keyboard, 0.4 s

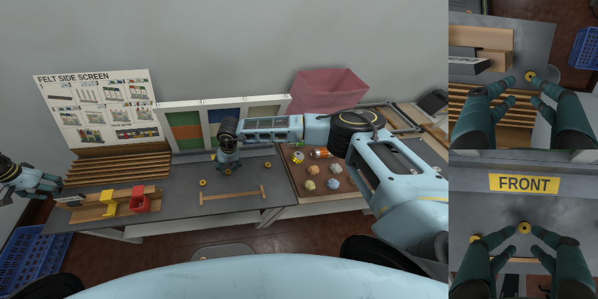R 16 589 330, 0 100 0, 98 0 17, 23, tips 19 -20 131, 19 20 131, -19 20 131, -19 -20 131. L -632 562 211, 1 100 -1, -98 1 -21, 23, tips 19 20 131, 19 -20 131, -19 -20 131, -19 20 131. Base. Head -6 55. Camera 659, 0 82 58, 100 0 0

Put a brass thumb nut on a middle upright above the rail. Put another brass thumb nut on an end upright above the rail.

L> a9 f14 s1 q2
